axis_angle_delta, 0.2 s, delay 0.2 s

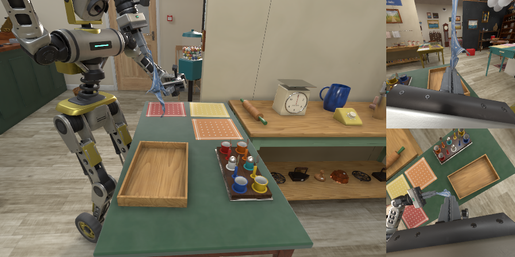R 390 -52 433, 36 13 -92, 20 -98 -6, 2. L 404 69 240, 22 -97 -4, -94 -21 -29, 2. Base. Camera 909 -700 543, -38 80 -46, 89 45 4

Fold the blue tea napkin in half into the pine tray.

right position: 0.1 -0.8 -0.5; rotation: 0.24 -0.36 0.90 4.6; gripper: 0.0
left position: -0.1 0.6 0.8; rotation: 0.83 0.54 0.10 2.3; gripper: 0.0
base: 0.0 0.0 0.0
